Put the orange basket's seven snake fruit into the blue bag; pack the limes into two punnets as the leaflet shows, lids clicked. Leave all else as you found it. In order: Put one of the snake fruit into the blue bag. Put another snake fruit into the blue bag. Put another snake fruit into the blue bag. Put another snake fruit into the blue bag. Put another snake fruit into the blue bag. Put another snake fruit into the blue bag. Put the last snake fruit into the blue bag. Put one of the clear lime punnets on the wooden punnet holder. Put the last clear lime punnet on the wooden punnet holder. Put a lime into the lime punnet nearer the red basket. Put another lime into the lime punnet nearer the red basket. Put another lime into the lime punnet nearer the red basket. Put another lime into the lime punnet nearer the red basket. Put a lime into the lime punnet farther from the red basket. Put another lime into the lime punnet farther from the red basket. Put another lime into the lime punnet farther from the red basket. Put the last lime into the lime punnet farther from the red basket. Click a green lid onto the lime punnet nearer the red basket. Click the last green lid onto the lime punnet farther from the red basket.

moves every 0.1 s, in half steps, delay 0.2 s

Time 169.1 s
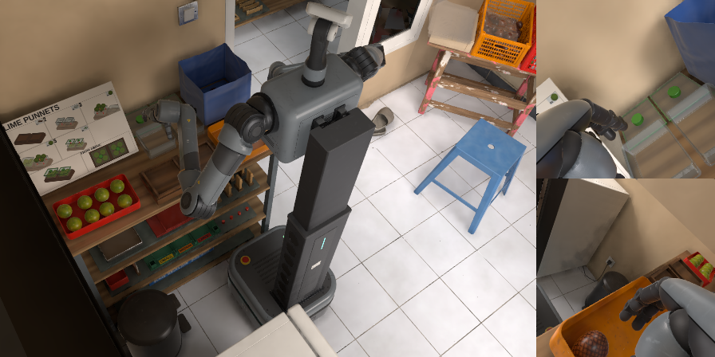C555 R527906603501600500446501416064t517507624i527586625m506587625r487540566e621831627 L429882573500600500559500419096t517513622i529394623m506393625r482393621e473845469

R494516488506476482500t500502500i500499500m500499500
R492516486505474480500t500506500i500497500m500497500r500500499
R494518486503472480500t499500500i500499500m500499500r500500501
R498534490504480486500t500505500i500497500m500496500r500500499
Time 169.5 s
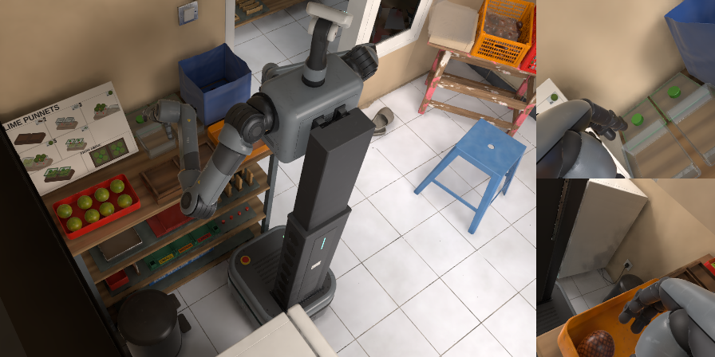C555 R526909601512599504460509409054t517512624i527582625m506582625r487540566e610833629 L429882573500600500559500419096t517513622i529394623m506393625r482393621e473845469

R502550494502488490500t500499500i500499500m500500499r500500501
R506548496
R508536498m500501500
R506520498
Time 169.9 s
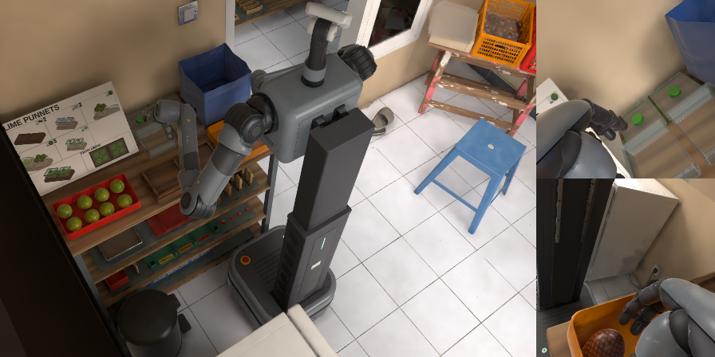C555 R526917599521597508474514404049t517515624i527580625m506579624r487540566e602837628 L429882573500600500559500419096t517513622i529394623m506393625r482393621e473845469

R502506500
hold
Rt500503500i500497500m500497500
Rt500509500i499492500m500492500
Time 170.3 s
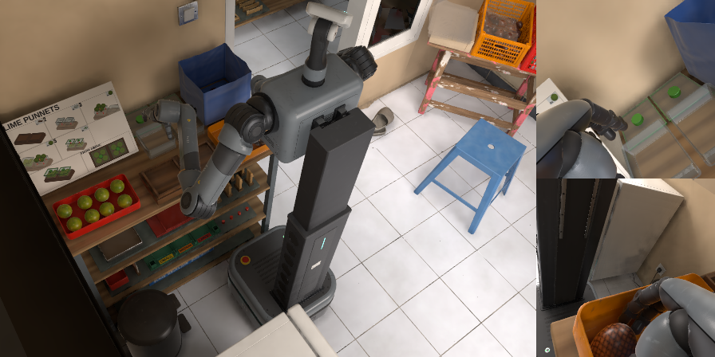C555 R527921599521597508474514404050t517513624i527580625m506580625r487540567e602838628 L429882573500600500559500419096t517513622i529394623m506393625r482393621e473845469

Rt500505500i499495500m500494500
Rt500505499m500498499r500500499
Rt501509498i500496499m500497499r500500497
Rt501513498i500494499m500495499
Rt501511498r500500497
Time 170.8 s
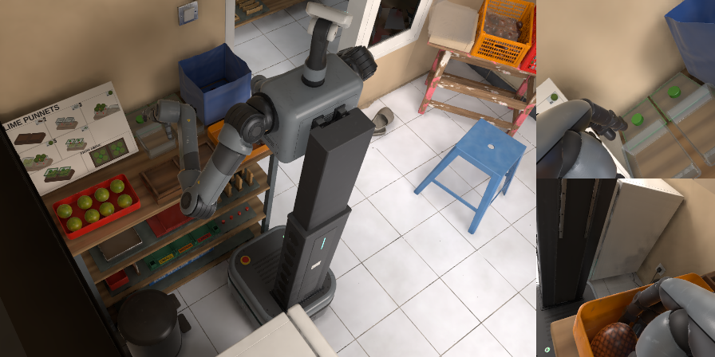C555 R527921599521597508474514404039t517519623i526575625m506574624r487540567e602838628 L429882573500600500559500419096t517513622i529394623m506393625r482393621e473845469

Rt501511498i499491498m500495499r500500497
Rt501511498i499490498r500500497
Rr500500497
Rr500500497
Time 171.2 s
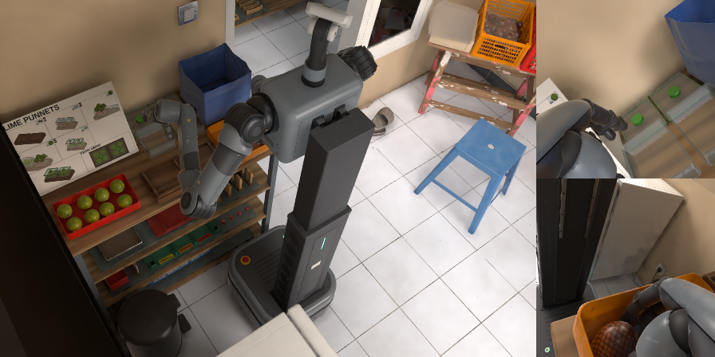C555 R527921599521597508474514404033t517523623i526574625m506570624r487540562e602838628 L429882573500600500559500419096t517513622i529394623m506393625r482393621e473845469

R500496500
R500478500r500501497
R500460500500502500500
R498454500500514498500
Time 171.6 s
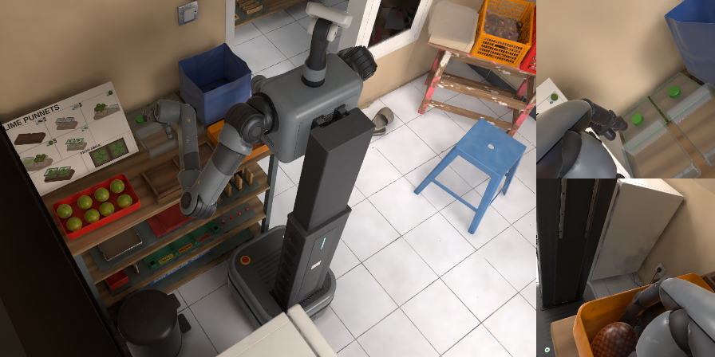C555 R527920599521597508474514404033t516522623i526574624m506570623r487540559e603837628 L429882573500600500559500419096t517513622i529394623m506393625r482393621e473845469

R496452502498526496500r500501499
R494454504496532494500
R492458506496534492500
R490460508496536494500
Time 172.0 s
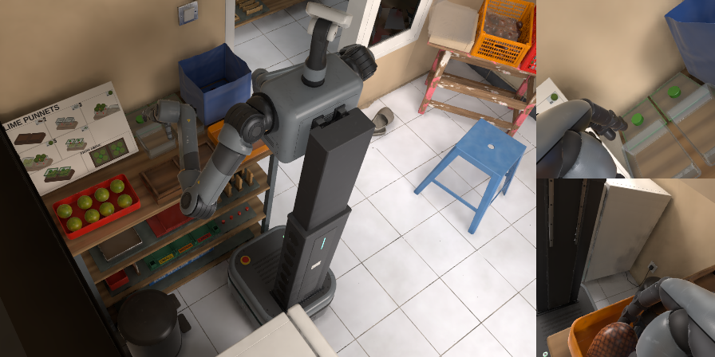C555 R527910600523597505462514409033t516522623i526574624m506570623r487542557e607834630 L429882573500600500559500419096t517513622i529394623m506393625r482393621e473845469

R488458510496538494500
R486460510496536494500
R484460510496536494500
R484462512496536494500
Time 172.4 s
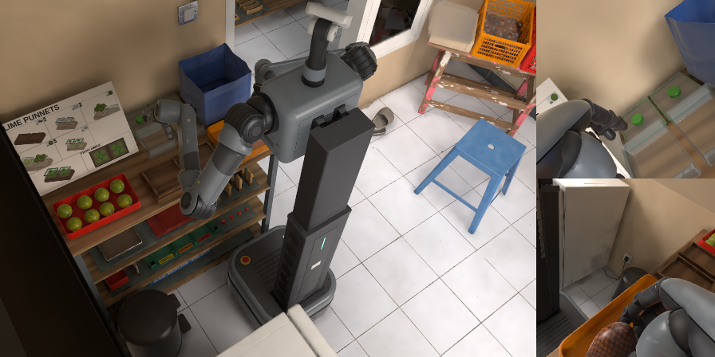C555 R524900601528596494439513422033t516522623i526574624m506570623r487542557e611832630 L429882573500600500559500419096t517513622i529394623m506393625r482393621e473845469

R482462512496536494500
R480464514496536494500
R480464514496536494500t503511498r500501500
R478464517496536494500
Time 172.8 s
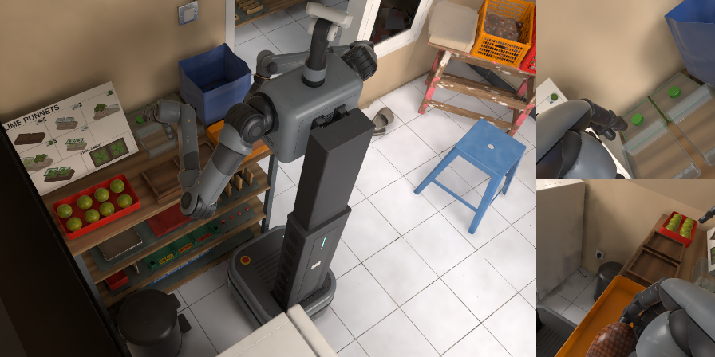C555 R521892604529594483420515442033t516522623i526574624m506570623r487542557e613830631 L429882573500600500559500419096t517513622i529394623m506393625r482393621e473845469

R478466517496536494500
R476468519496536494500
R476468519496536494500
R476470519498536494500
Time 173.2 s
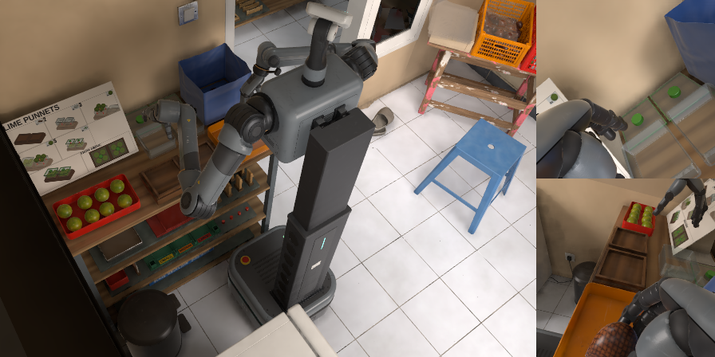C555 R516884607528592472408517465033t517522623i526574624m506569623r486543557e614829631 L429882573500600500559500419096t517513622i529394623m506393625r482393621e473845469

R474470519498536494500
R472470519496536494500
R473472521496536494500
R473474521496536494500
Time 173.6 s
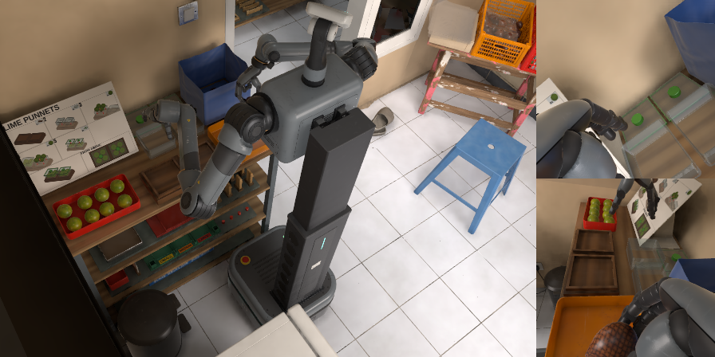C555 R510878611523590463403521492033t517522623i526574624m506569623r486543557e613829632 L429882573500600500559500419096t517513622i529394623m506393625r482393621e473845469

R473474521496536494500
R473476521498536494500
R473476521498536494500
R471478521496536494500
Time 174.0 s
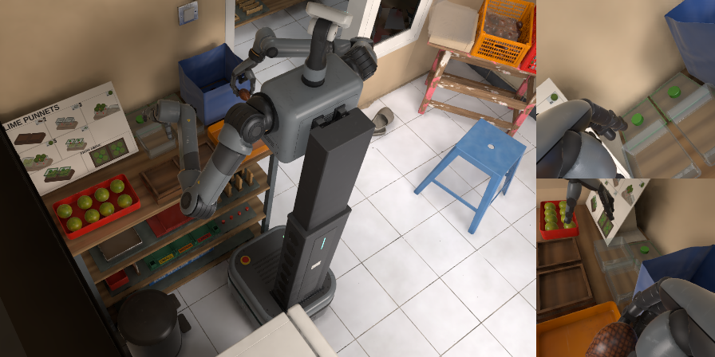C555 R504872615516587454405526518033t517522623i526574624m506569623r486543557e610829633 L429882573500600500559500419096t517513622i529394623m506393625r482393621e473845469

R469480523496536494500t500512498
R469482523498536494500
R469482523498536494500
R469484523496536494500
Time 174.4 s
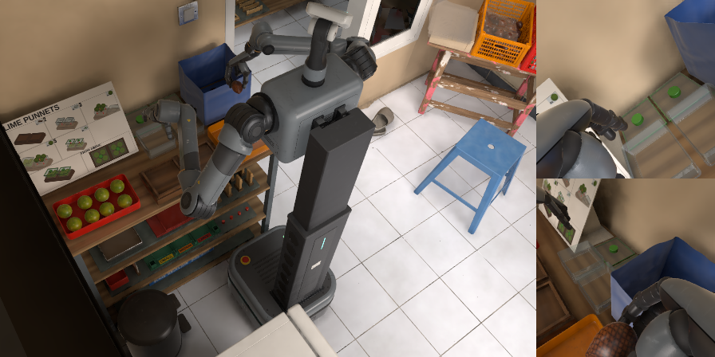C555 R497867620506586449415531542033t517522623i526574624m506569623r486543557e605829633 L429882573500600500559500419096t517513622i529394623m506393625r482393621e473845469

R469488523496536494500
R467490523498536494500e470498505
R467492523498536494500e468498505
R467494523498536496500e466500501
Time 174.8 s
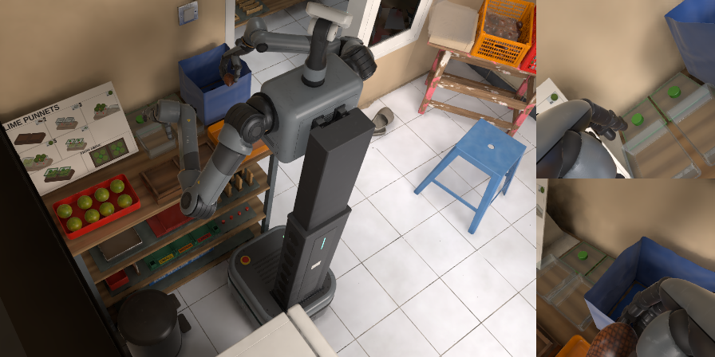C555 R489864625495584446431537563032t516523623i526574624m506569623r486543557e598829634 L429882573500600500559500419096t517513622i529394623m506393625r482393621e473845469

R467498523496536494500t503511498
R467500523496536494500
R467506523498536494500t503510498i499492499
R467510523498536494500t502511498
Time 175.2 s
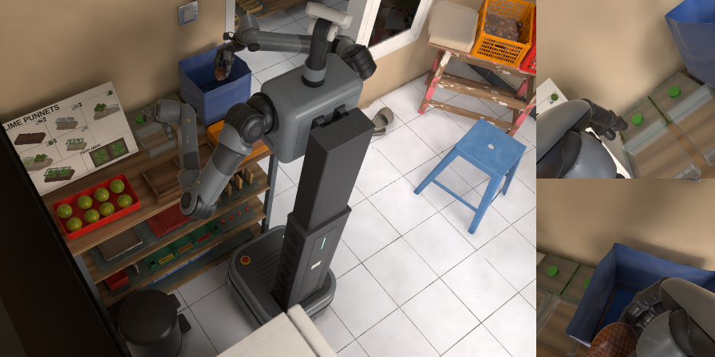C555 R481863630484583446453542578033t516523623i526574624m506569623r486543557e590830634 L429882573500600500559500419096t517513622i529394623m506393625r482393621e473845469

R469514523496536494500
R465522525496536494500t501511498
R461534527498534496500
R457558529500522498500
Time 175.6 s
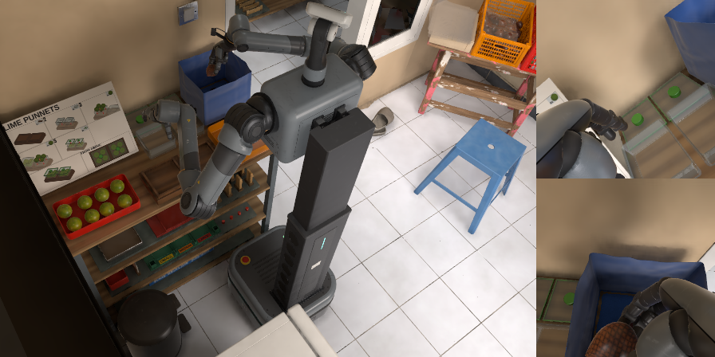C555 R473866635474582449478546586033t517523623i526574625m506569623r486543557e581830632 L429882573500600500559500419096t517513622i529394623m506393625r482393621e473845469

R455578531
R461594527500502500500
R472602519e463510477
R482604512
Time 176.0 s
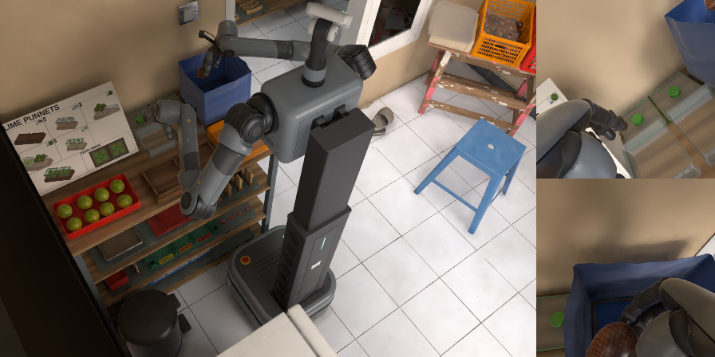C555 R464880642469582452491547588033t517523623i526574625m506569623r486543557e570832627 L429882573500600500559500419096t517513622i529394623m506393625r482393621e473845469

R490604508
R498600504
R500586502
R500568500
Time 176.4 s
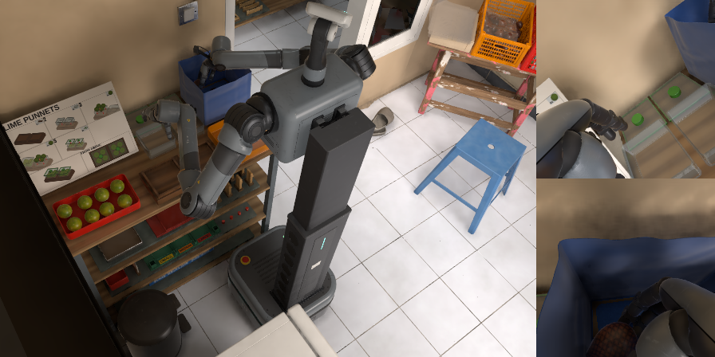C555 R460903644469582452491548587033t517523623i526574625m506569623r486543557e564835621 L429882573500600500559500419096t517513622i529394623m506393625r482393621e473845469

R502544500t501508498i500494499
R502522500t500503500i500498500m500499500
Rt500499500i500501500m500501500
Rt500499500i500501500m500502500
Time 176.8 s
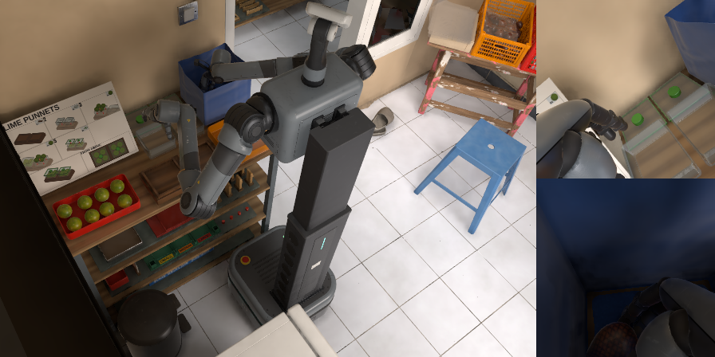C555 R460916644469582452491548587033t517522623i526574625m506569623r486543557e560837616 L429882573500600500559500419096t517513622i529394623m506393625r482393621e473845469

Rt500499500i500502500m500502500
Rt500496500i500503500m500504500r500500501
Rt500491500i501508500m500510501r500499504
Rt500490500m500510501r500499505
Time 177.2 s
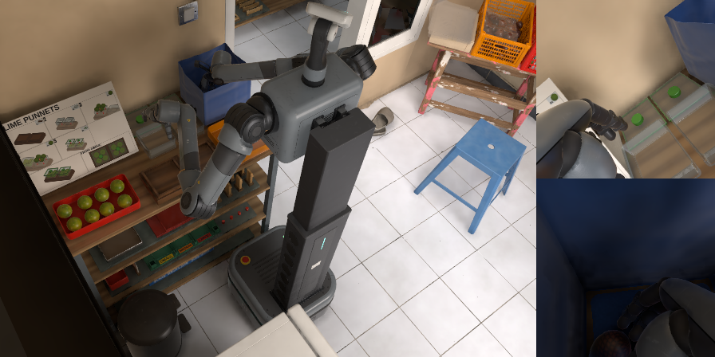C555 R460916644469582452491547588036t517521624i526576625m506571624r486543557e560837616 L429882573500600500559500419096t517513622i529394623m506393625r482393621e473845469

Rm500508501r500499505
Rr500499505
Rr500499504
Rr500499503
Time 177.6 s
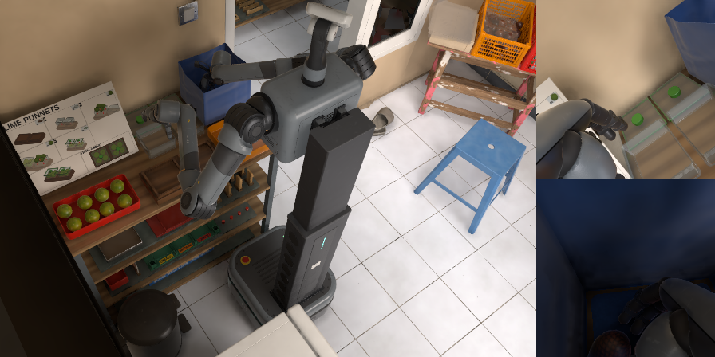C555 R460916644469582452491547588055t517511624i527583625m506582625r487542562e560837616 L429882573500600500559500419096t517513622i529394623m506393625r482393621e473845469

Rr500499502
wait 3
Lr501508501
Lr503537497
Lr505562472
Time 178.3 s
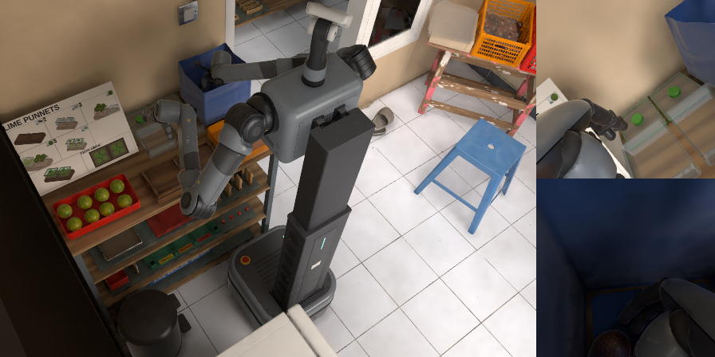C555 R460916644469582452491547588056t516510624i527583625m506583625r487540567e560837616 L429882573500600500559500419096t517513622i529394623m506393625r482393621e473845469

Lr504554451
Lr502528455
Lr500506475
Lr500501492
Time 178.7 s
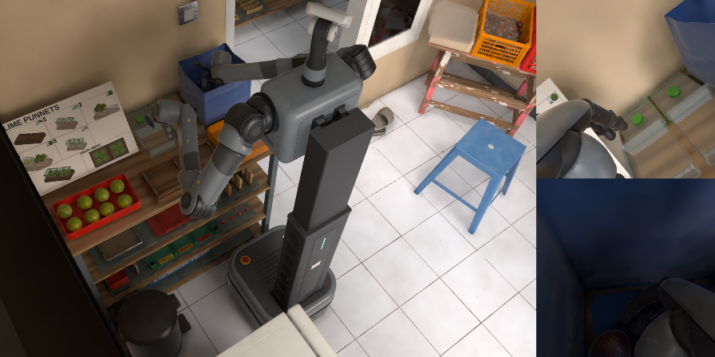C555 R460916644469582452491547588056t516510624i527583625m506583625r487540567e560837616 L429882573500600500559500419096t517513622i529394623m506393625r487458585e473845469

Lr500500495
R500490500 L498508500t500495501i499505501m500506500r500500496
R500470500 L496522500t500489502i499511501m500511500
R502442500504498498500e525490529 L494542500t500487502i499511501m500512500
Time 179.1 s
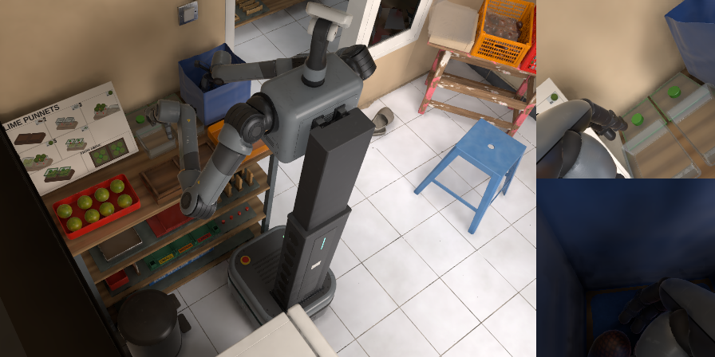C555 R460916644469582452491547588056t516510624i527583625m506583625r487540567e560837617 L429882573500600500559500419096t517513622i529394624m506393625r487460569e473845470

R504416500510494496500e527482537 L490562502t500488501i499512500m500512500
R510402502514490492500e525476537 L488572502t500493500i499512500m500512500
R516394506518486490500e525470539 L488572500500502502500i499511500m500512500
R528398511518484488500 L490562500t500497498i499511500m500512500
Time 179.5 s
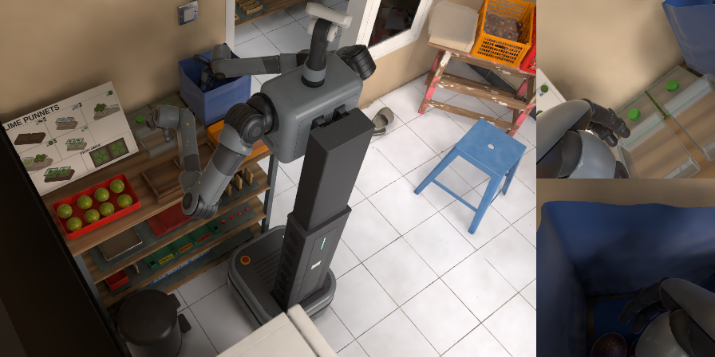C555 R461901645472585456489543590056t517510624i527583625m506583625r487540567e566834624 L427893573501600499559499419073t517498626i528409625m506408625r487460567e475848471

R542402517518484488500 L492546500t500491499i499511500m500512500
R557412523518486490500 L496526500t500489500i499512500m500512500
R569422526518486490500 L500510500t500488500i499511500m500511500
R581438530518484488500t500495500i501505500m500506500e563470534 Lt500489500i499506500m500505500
